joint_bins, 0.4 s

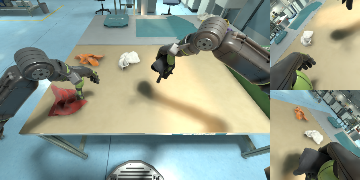R joints 78 46 -61 113 68 -77 32, 501 -124 1009, 6 4 -100, 86 51 7, 24, tips 15 27 124, 21 66 125, 4 66 125, -13 67 121, -28 69 109. L joints 45 51 -29 130 61 -93 30, 422 198 959, -1 0 -100, -91 41 1, 80, tips 15 1 124, 20 -94 125, 4 -94 125, -13 -95 122, -27 -95 107. Torso joints 369. Base. Head 0 50. Camera 99 1 1334, 64 0 -77, 0 -100 0

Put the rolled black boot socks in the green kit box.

128 128 128 128 128 128 128 63 128 128 128 128 128 128 128 128 128 128 128 128 128 128 128 128 128 128 128 128 128 128 212 128 128 128 128 128 128 128 128 128 128 128 128 128 128 128 128 128 121 128 128 128
